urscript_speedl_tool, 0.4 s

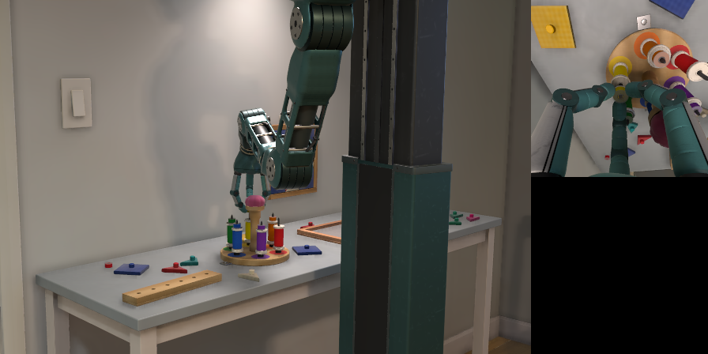R -40 359 1875, -2 100 0, 6 0 -100, 16, tips 0 -15 152, 15 9 152, -14 8 152. Base. Camera 481, 0 15 99, 100 -1 0

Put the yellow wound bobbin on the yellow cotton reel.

speedl(in_tool([-0.001, 0.001, 0.040, 0.00, 0.00, 0.00]), a=5)
rq_move(217)
set_thumb([0.000, -0.012, 0.003])
set_index([0.014, 0.009, 0.004])
set_middle([-0.016, 0.007, 0.004])
set_base([0.000, 0.000, 0.000])
